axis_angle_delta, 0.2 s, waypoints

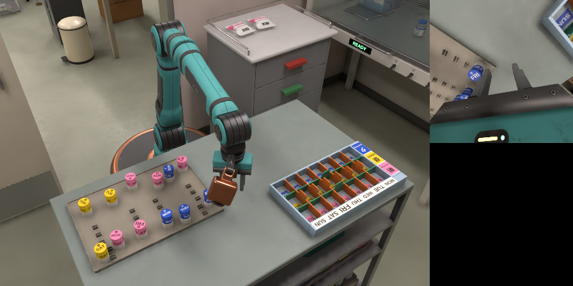R 746 -186 974, 0 0 -100, 73 69 0, 46. Base. Camera 1380 -734 1869, -60 46 -65, 62 79 -2

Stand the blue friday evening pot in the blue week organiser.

position: -3.5 -4.4 -0.3; rotation: -0.02 0.03 -1.00 10.3
base: 0.0 0.0 0.0
